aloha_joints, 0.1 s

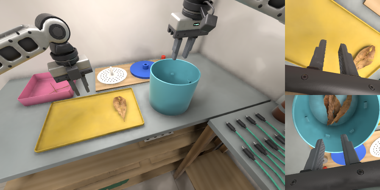R joints 106 46 -82 95 96 -101 44, 481 -212 1072, 17 2 -99, -12 99 0, 32. L joints 84 33 -73 89 84 -103 -101, 490 149 958, 1 0 -100, 41 -91 0, 25. Torso joints 370. Base. Head -10 43. Camera 121 -15 1248, 72 -13 -69, -18 -98 0
[1.468, 0.571, -1.283, 1.552, 1.467, -1.798, -1.765, 0.22, 1.845, 0.795, -1.438, 1.661, 1.676, -1.756, 0.768, 0.29, 0.370, 0.000, 0.000, 0.000, -0.181, 0.757]

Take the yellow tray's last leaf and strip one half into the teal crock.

[1.459, 0.506, -1.323, 1.670, 1.494, -1.769, -1.673, 0.22, 1.838, 0.798, -1.441, 1.667, 1.671, -1.748, 0.770, 0.29, 0.374, 0.000, 0.000, 0.000, -0.181, 0.757]
